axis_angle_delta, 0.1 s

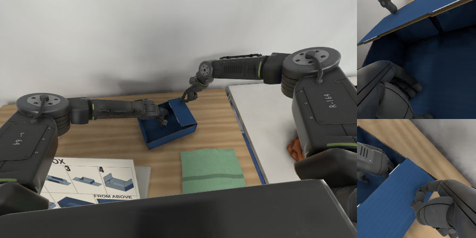R 530 -103 120, -58 12 -81, 76 43 -48, 0, tips 28 66 79, 24 92 102, 5 34 54, -9 31 50, -18 32 46. L 512 37 19, -12 7 -99, -84 52 14, 37, tips 13 -14 104, 18 -64 106, 4 -64 105, -10 -64 102, -23 -66 92. Base. Head -6 57. Camera 121 -7 649, 54 -5 -84, -10 -99 0

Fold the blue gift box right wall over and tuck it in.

right position: 0.0 0.2 -0.2; rotation: -0.14 0.94 0.32 0.2; thumb: 0.0 -0.1 0.0; index: 0.0 0.2 -0.1; middle: 0.0 0.0 0.0; ring: 0.0 0.0 0.0; little: 0.0 0.0 0.1
left position: -0.1 0.1 -0.7; rotation: 0.67 0.74 0.01 0.9; gripper: 4.1; thumb: 0.0 0.0 0.0; index: 0.1 -0.7 0.1; middle: 0.0 0.0 0.0; ring: 0.0 0.0 0.0; little: 0.0 0.1 0.0
base: 0.0 0.0 0.0
